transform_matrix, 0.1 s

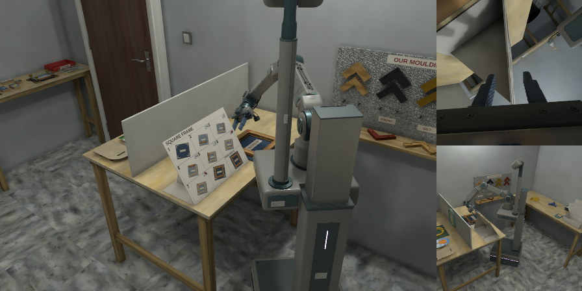R 442 270 153, -83 40 -38, -55 -67 50, 44. Base. Camera -1151 389 972, 87 -1 -50, -4 -100 -4
matrix: 0.052 -0.553 -0.831 0.442 -0.628 -0.665 0.403 0.270 -0.776 0.501 -0.383 0.153; gripper: 0.044
base: 0.000 0.000 0.000

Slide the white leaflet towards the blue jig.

matrix: 0.170 -0.629 -0.758 0.450 -0.687 -0.627 0.367 0.259 -0.706 0.459 -0.539 0.173; gripper: 0.083
